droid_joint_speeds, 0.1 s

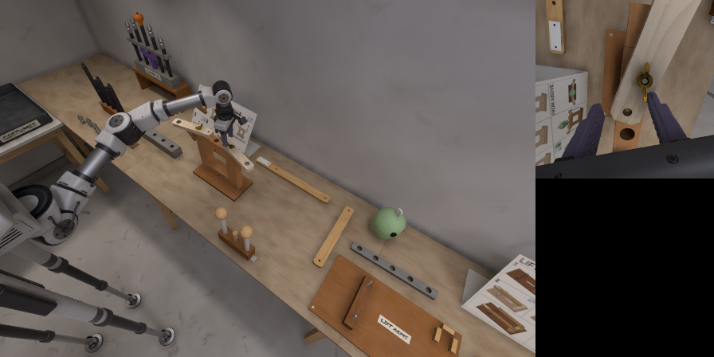R joints -18 104 86 55 80 101 31, 878 -121 319, 0 -1 -100, -94 -34 0, 51. Torso joints 675. Base. Camera 338 -689 1050, 51 33 -79, 59 -81 5

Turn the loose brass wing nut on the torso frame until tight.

[0.45, -0.01, 0.11, -0.78, 0.10, 0.03, 0.35, 0.54, 0.000, 0.000, 0.000, 0.00]
